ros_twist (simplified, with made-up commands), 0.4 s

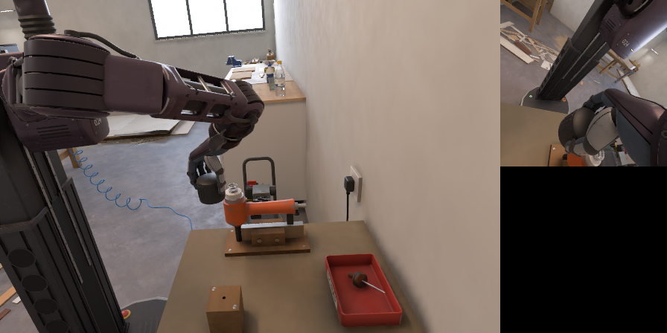R 373 -229 227, 1 0 -100, -77 64 0, 49, tips 13 7 105, 19 67 105, 4 69 105, -11 63 102, -23 63 91. Base. Camera 398 -809 524, 11 90 -41, 98 -15 -9

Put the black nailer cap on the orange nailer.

twist: {linear: {x: 0.110, y: 0.152, z: -0.027}, angular: {x: 0.00, y: 0.02, z: 0.49}}
gripper: {position: 0.034}
thumb: {thumb_x: 0.000, thumb_y: 0.000, thumb_z: 0.000}
index: {index_x: 0.000, index_y: 0.000, index_z: 0.000}
middle: {middle_x: 0.000, middle_y: 0.000, middle_z: 0.000}
ring: {ring_x: 0.000, ring_y: 0.000, ring_z: 0.000}
little: {little_x: 0.000, little_y: 0.000, little_z: 0.000}
cmd_vel: {linear: {x: 0.000, y: 0.000}, angular: {z: 0.000}}
